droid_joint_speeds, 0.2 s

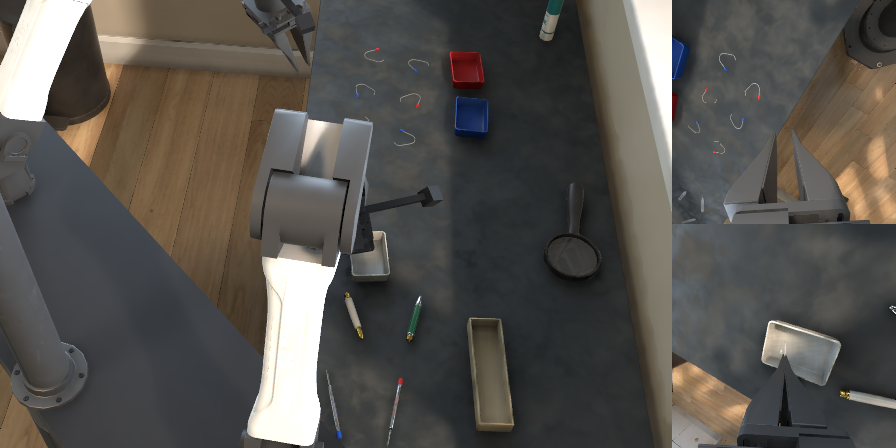R joints 40 29 117 15 88 -109, 412 -55 36, 23 23 -94, -47 -82 -32, 0. L joints 2 36 77 58 81 82, 514 211 142, 16 -16 -97, -97 17 -18, 18. Camera -142 -572 1015, 43 45 -78, 75 -66 4

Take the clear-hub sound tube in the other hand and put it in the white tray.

[-0.02, -0.10, 0.26, -0.24, -0.03, -0.11, 1.00, 0.00, 0.00, 0.00, 0.00, 0.00, 0.00, 0.76]
